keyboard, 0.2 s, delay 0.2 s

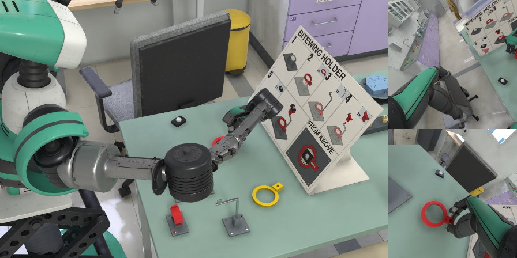R 132 914 986, 2 100 0, -42 1 91, 14, tips 15 33 124, 24 61 126, 6 62 125, -10 41 57, -22 41 51. L -166 620 1231, 0 100 0, -89 0 -46, 96, tips 15 12 123, 21 -106 124, 4 -106 125, -13 -107 122, -28 -104 102. Base. Camera 955, 0 67 75, 100 0 0

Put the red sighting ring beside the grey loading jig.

R> a9 r4 s20 e15 x13
